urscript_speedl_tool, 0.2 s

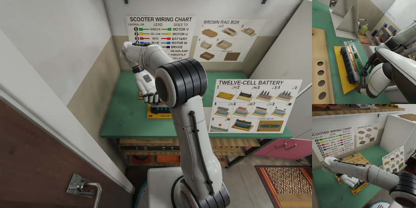R -18 541 501, 1 100 -2, 67 -2 -74, 14, tips 25 41 155, 24 92 157, 9 61 103, -14 58 87, -31 56 81. Base. Camera 635, 0 75 66, 100 0 0

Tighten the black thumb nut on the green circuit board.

speedl(in_tool([0.004, 0.005, -0.002, -0.01, 0.01, -1.99]), a=5)
rq_move(229)
set_thumb([0.000, 0.000, 0.000])
set_index([0.000, 0.000, 0.000])
set_middle([0.000, 0.000, 0.000])
set_ring([0.003, -0.005, 0.011])
set_little([0.001, 0.003, 0.006])
set_base([0.000, 0.000, 0.00])
